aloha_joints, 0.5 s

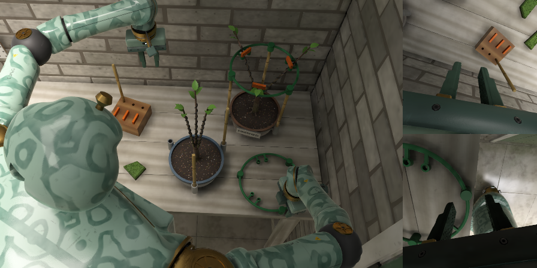R joints 67 42 -107 73 -117 62 -114, 449 -313 71, -1 -1 -100, -70 -72 1, 48. L joints 85 36 -81 75 120 -113 -70, 543 246 346, 0 -1 -100, -57 82 -1, 29. Torso joints 493. Base. Camera -48 -284 1218, 44 26 -86, 51 -86 0
[1.476, 0.636, -1.419, 1.315, 2.102, -1.967, -1.223, 0.26, 1.163, 0.728, -1.875, 1.277, -2.048, 1.082, -1.998, 0.43, 0.493, 0.000, 0.000, 0.000]

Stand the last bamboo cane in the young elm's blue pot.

[1.393, 0.867, -1.385, 1.310, 2.042, -1.892, -1.235, 0.26, 1.163, 0.728, -1.875, 1.276, -2.048, 1.082, -1.999, 0.43, 0.493, 0.000, 0.000, 0.000]
